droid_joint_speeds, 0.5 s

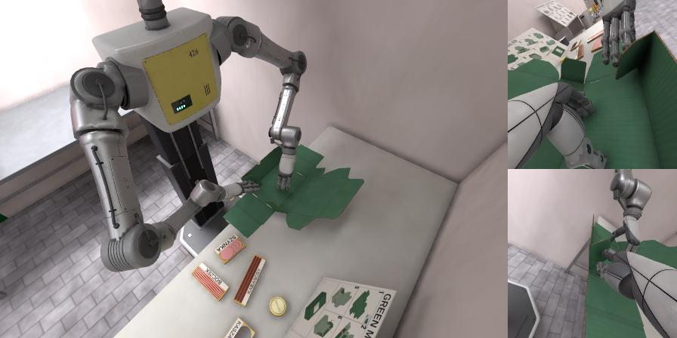R joints 47 34 -125 109 -33 -35 86, 257 -3 824, 2 9 -100, 23 97 9, 40, tips 31 105 101, 29 156 104, 4 166 110, -19 157 105. L joints 10 60 -73 114 16 -23 19, 352 219 818, 0 -1 -100, -50 87 -1, 71, tips 11 -5 133, 25 -92 135, 6 -92 135, -11 -94 131. Torso joints 921. Base. Camera 725 -343 1723, -45 45 -77, 75 66 -5

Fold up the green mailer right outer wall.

[-0.47, 0.16, 0.05, 0.18, -0.25, -0.65, 0.18, 0.62, 0.000, 0.000, 0.000, -0.001, -0.001, 0.002, 0.000, 0.000, 0.000, 0.000, 0.000, 0.000, 0.00, 0.00, 0.00, 0.00, 0.00, 0.00, 0.00, 0.35, 0.000, 0.000, 0.000, 0.000, 0.000, 0.000, 0.000, 0.000, 0.000, 0.000, 0.000, 0.000, -0.001, 0.000, 0.000, 0.000]
